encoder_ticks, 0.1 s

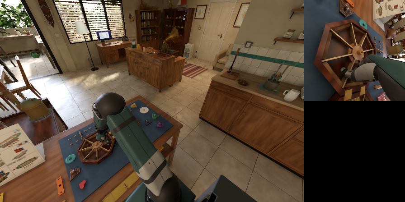R joints -3 41 105 14 -52, 588 6 894, -5 -48 -88, 64 66 -40, 0, tips 53 45 117, 20 44 119, 5 40 64. Torso joints 685. Base. Camera 2 113 1650, 57 -55 -61, -70 -72 0
2019,2513,3248,2204,1455,0,53,45,117,20,44,119,5,40,64,685,0,0,2048

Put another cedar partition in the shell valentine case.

2020,2492,3244,2233,1441,0,51,45,117,20,45,120,5,40,64,685,0,0,2048
